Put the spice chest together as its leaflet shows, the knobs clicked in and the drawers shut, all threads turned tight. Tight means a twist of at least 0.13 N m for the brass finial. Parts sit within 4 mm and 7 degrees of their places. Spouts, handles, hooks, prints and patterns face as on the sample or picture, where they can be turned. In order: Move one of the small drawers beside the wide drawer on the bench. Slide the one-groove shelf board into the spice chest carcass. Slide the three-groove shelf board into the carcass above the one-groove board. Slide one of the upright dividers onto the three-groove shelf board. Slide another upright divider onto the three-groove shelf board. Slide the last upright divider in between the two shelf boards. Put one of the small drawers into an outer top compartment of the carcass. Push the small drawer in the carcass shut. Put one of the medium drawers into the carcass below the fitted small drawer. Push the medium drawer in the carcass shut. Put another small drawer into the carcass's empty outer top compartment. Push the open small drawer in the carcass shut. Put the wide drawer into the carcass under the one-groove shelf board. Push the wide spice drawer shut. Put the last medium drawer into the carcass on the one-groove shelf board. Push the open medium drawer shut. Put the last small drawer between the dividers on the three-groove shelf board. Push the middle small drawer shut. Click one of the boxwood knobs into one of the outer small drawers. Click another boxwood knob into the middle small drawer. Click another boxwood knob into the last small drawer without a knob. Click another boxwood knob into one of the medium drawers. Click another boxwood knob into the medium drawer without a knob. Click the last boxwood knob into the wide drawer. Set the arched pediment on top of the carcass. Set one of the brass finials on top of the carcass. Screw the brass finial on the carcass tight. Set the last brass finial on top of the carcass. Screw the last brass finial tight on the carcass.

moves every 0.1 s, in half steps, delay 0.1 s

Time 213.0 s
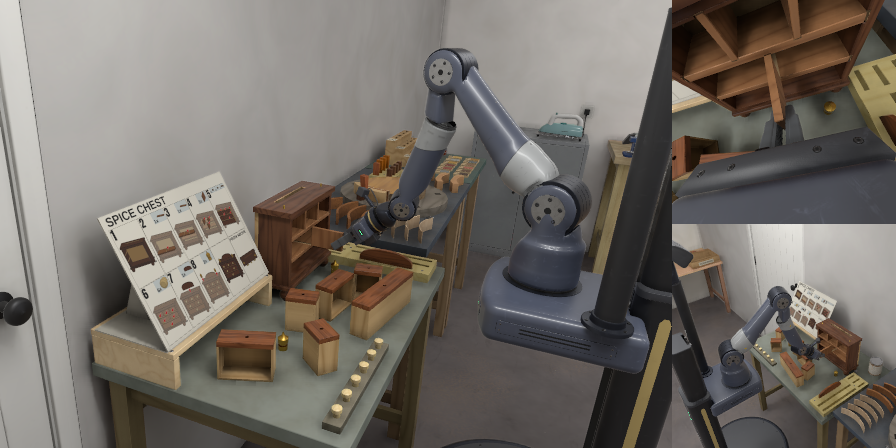C521 R508642586428563529538500593008e566523556

R488498504
R484498507
hold
hold
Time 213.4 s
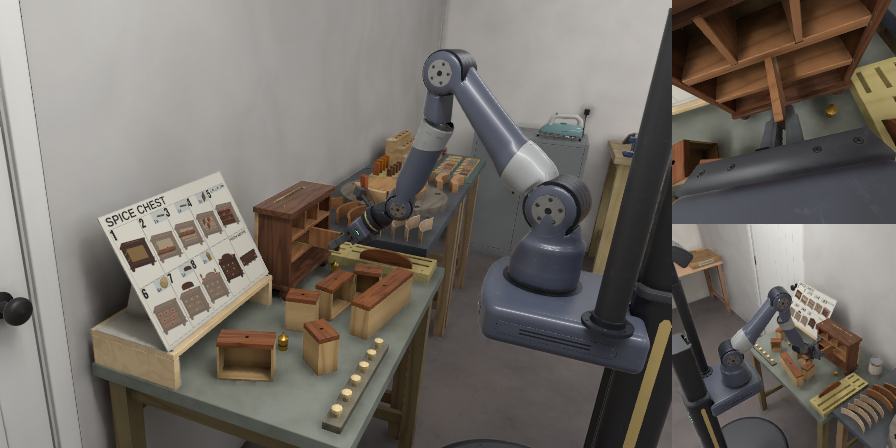C521 R505642587429564529538500593008e566523555

hold
R474496511
R451496522
R435498528
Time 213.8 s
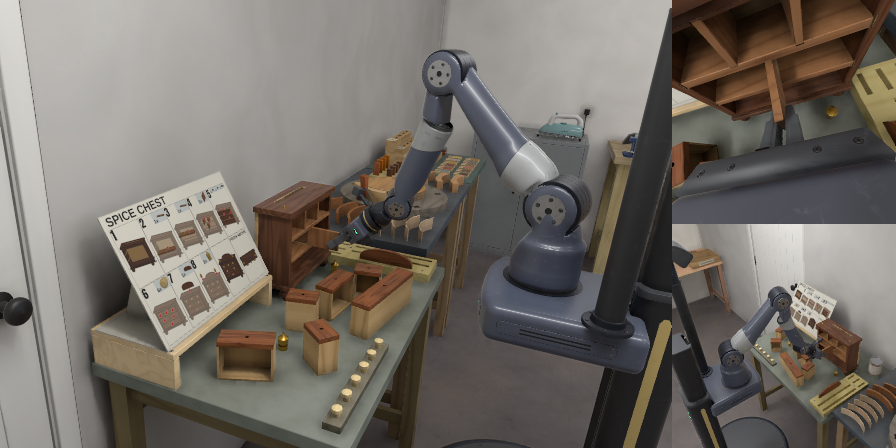C521 R505642587429564529538500593008e565524555

R433498528
R439498526
R447498522
R461496517
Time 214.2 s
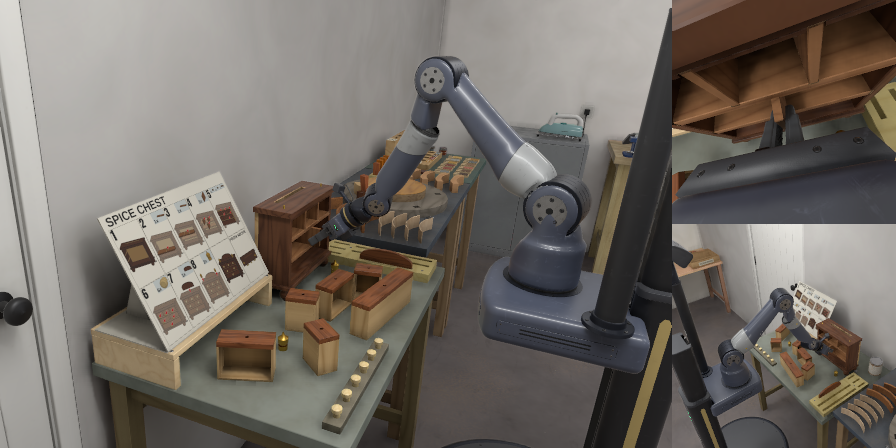C521 R491642593429564529538500593008e561527555

R474496511
R486498506
hold
hold
